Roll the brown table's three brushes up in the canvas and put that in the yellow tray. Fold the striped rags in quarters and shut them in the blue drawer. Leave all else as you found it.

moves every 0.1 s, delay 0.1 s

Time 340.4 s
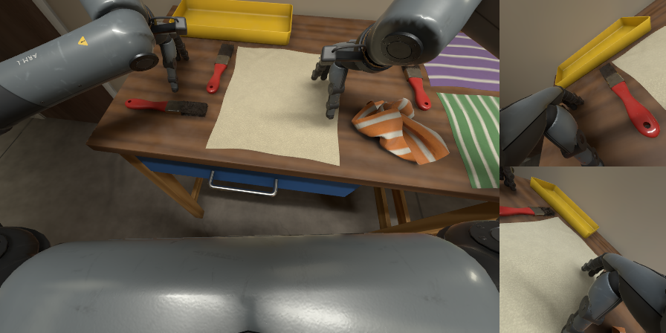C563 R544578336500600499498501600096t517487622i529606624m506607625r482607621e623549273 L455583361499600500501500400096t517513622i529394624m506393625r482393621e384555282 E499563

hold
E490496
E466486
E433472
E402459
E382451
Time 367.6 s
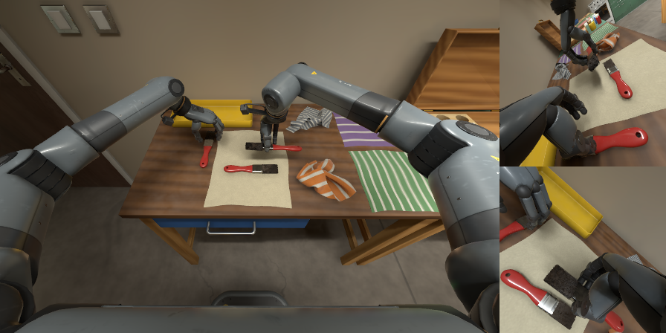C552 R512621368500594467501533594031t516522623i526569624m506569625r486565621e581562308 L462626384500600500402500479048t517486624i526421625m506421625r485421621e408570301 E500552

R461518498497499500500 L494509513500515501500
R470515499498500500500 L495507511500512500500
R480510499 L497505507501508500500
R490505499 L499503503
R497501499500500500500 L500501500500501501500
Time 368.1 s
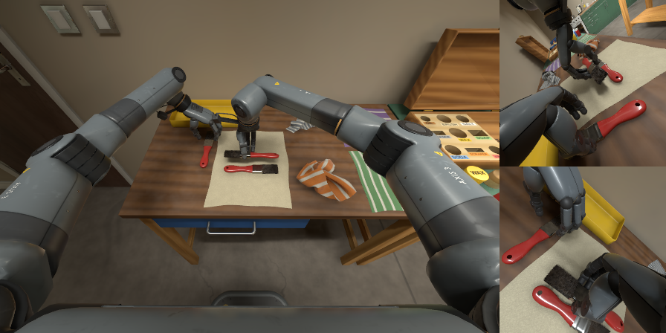C552 R496629367500593463501537593031t516522623i526569624m506569625r486565621e568565311 L459630389501600500400501501048t517486624i526421625m506421625r485421621e421569307 E500552

hold
hold
R501502500 L498502501
R502504499 L496505501
R503506499500499500500 L497507500500501500500
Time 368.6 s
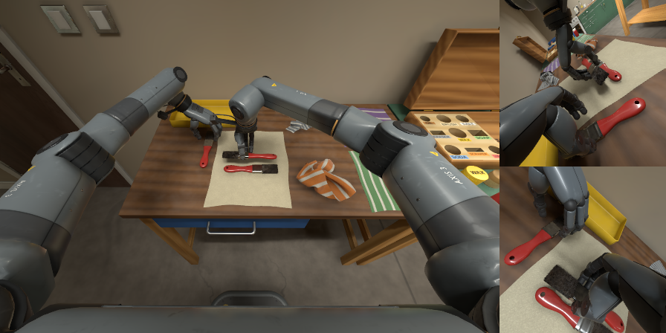C552 R496629367500593463501537593031t516522623i526569624m506569625r486565621e568566311 L458631390500600500400500501048t517486624i526421625m506421625r485421621e422569308 E500552

R502507499500498500500 L497508500
R502508500 L498508501
R500507500 L500508500
R500506500 L500507500
R500506499 L499507500
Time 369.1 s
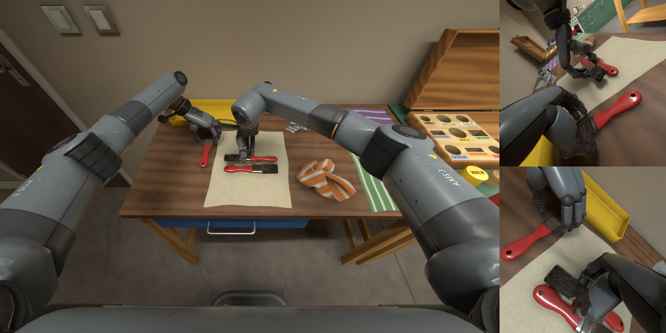C552 R497633367501593463499537593031t516522623i525569624m506569625r486565621e568567311 L458635390500600500400500502048t517486624i526421625m506421625r485421621e424570308 E500552

R500504499 L500505500
R500502500 L501503500
R500501500
Rt503515497m500494497r499500500 L500500500
hold
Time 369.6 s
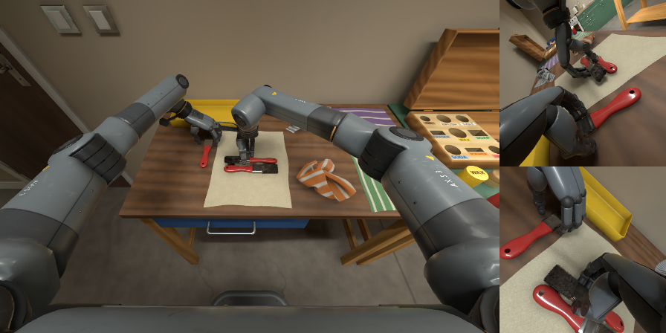C552 R497635367501593463499537593031t516522623i526569624m506569625r486565621e568568310 L458637390500600500400500502048t517486624i526421625m506421625r485421621e426571309 E500552

hold
R500500500 L501500499t500496500i500503500m500503500r500503500
R500501500 L501500498t500493500i499506500m500506500r500505500
L501501498
R500501499 L501501498t500495500i499506500m500506500r500505500
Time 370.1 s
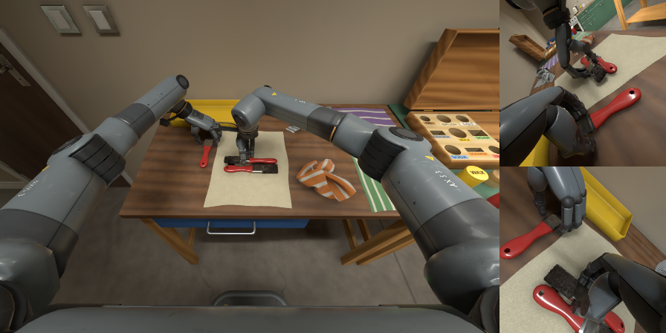C552 R497636367501593463499537593031t518522623i526569624m506569624r486565621e568568310 L458637390500600500400500502039t517481624i526426625m506425625r485424621e425571308 E500552

Lt500496500i499506500m500506500r500505500
Rt501516496m500495499r500498500 Lt500496500i499507500m500506500r500505500
Lt500499499i500502499m500501499r501506500
Lt501492499i500504499m500501499r501506500
Rt501516497m500495499 Lt501485497i500506498m500502499r500504500
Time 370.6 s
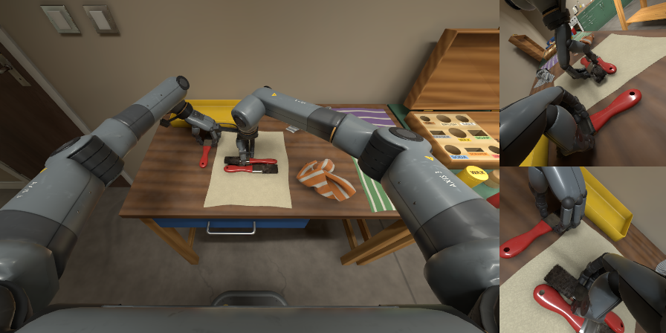C552 R497636367501593463499537593031t517522623i526569624m506569624r486565621e568568310 L458637389500600500400500502033t517479624i526431625m506430625r486432621e424571308 E500552

R500500500t500511498i500496499m500498499r500502500 Lt501482496i499508498m500504499r500502500
R500500501t500501500i500503500m500504500r499508500 Li499509498
Rt500494500i501508500m500508500 Lt501483496i499510498m500505499r500503499
R500500500t500493500i501509500m500508500r499511500
Rt500493500i501509501m500507500
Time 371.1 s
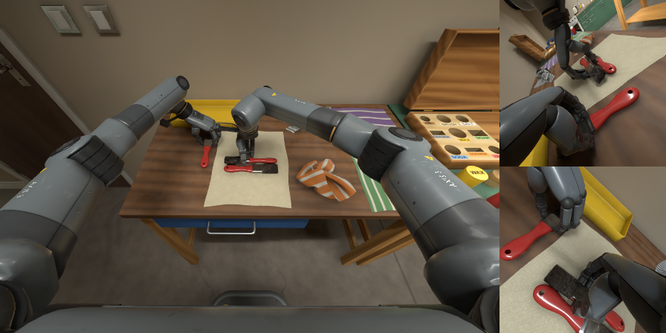C552 R497636368501593463499537593038t517519623i526572624m506574624r485572621e568568311 L458637389500600500400500502030t517477624i526431625m506431625r486432621e424571308 E500552

Rt500497500i501508501m500505500
Ri501507501
Rt500501500i501507500
Ri501507500
R500502501i501507500m500502501
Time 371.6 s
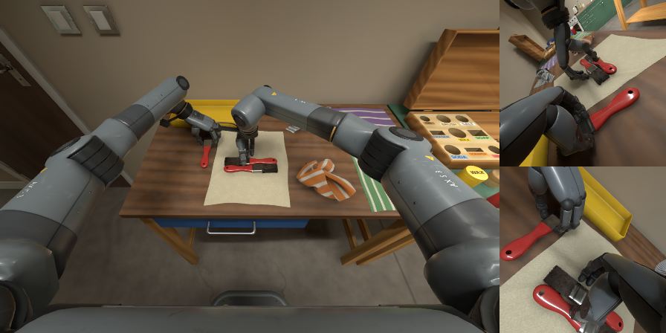C552 R496635368500593463499537593046t517515623i526576624m506579624r485578621e568568311 L458637389500600500400500502030t517477624i526431625m506431625r486432621e424571308 E500552

Ri501507501
Rm500501501
hold
hold
R501497501500500500500e502502499 L500495500
R501491502501500500500m500500501 L500489500e492494499
